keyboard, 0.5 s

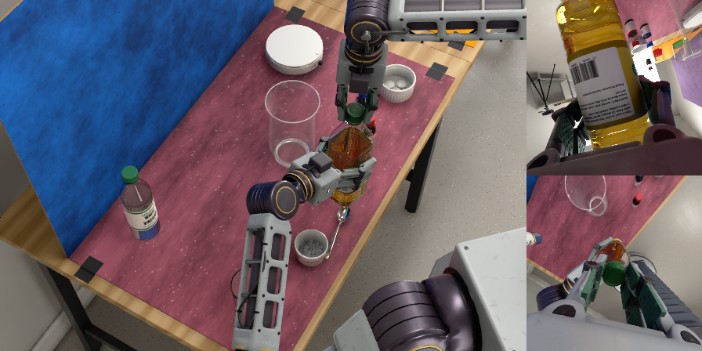R 141 1129 915, -1 100 2, 99 1 -16, 34. L 143 1293 918, 68 33 65, -69 -2 72, 75. Camera 1527, -2 83 56, 100 3 0

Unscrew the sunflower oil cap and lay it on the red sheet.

R> q47 l1 x34 L> x4
